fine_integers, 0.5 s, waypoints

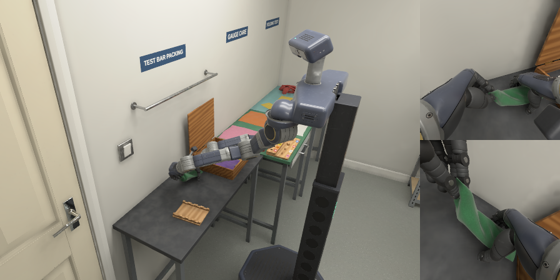R 606 64 817, 2 14 -99, 100 3 2, 79, tips 15 0 124, 21 94 126, 4 94 125, -13 94 122, -28 95 107. L 603 167 902, 4 -50 -86, -100 -4 -2, 0, tips 14 -43 124, 23 -54 127, 4 -49 125, -12 -47 121, -28 -49 109. Base. Camera -185 1228 1831, 44 -76 -48, -86 -50 1
60635,6439,81682,-21249,-21912,-1781,7932,1473,-42,12420,2105,9393,12556,381,9387,12522,-1284,9438,12176,-2785,9492,10690,60284,16670,90241,19729,-19037,5554,0,1391,-4288,12406,2268,-5409,12677,414,-4891,12518,-1240,-4678,12148,-2791,-4942,10915,0,0,0

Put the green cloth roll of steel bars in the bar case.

60607,6439,81699,-21251,-21913,-1780,6216,1486,944,12423,2100,8644,12555,386,8464,12522,-1280,8508,12174,-2774,7836,10922,60272,16707,90361,19717,-19031,5571,0,1979,-8017,10225,1758,-2638,11253,512,-3823,11901,-1245,-4696,12157,-2785,-4965,10913,-2,-8,3
